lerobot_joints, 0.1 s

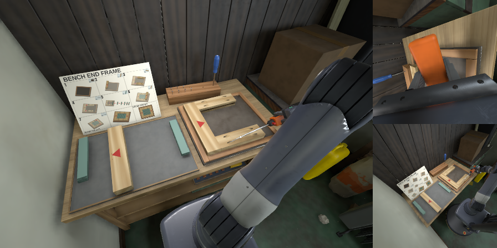R joints 72 40 89 66 43 -36, 354 -475 121, 71 -19 -68, -71 -18 -68, 42. Torso joints 507. Base. Head -20 49. Camera 14 124 680, 62 -23 -75, -35 -94 0
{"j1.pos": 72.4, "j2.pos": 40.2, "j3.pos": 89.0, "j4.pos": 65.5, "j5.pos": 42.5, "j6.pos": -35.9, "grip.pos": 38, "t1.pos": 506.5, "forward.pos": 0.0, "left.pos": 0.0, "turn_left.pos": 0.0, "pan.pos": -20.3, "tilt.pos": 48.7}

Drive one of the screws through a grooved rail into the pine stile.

{"j1.pos": 71.8, "j2.pos": 38.8, "j3.pos": 92.7, "j4.pos": 68.0, "j5.pos": 41.3, "j6.pos": -38.7, "grip.pos": 29, "t1.pos": 506.6, "forward.pos": -0.2, "left.pos": -0.1, "turn_left.pos": 0.0, "pan.pos": -20.2, "tilt.pos": 48.6}
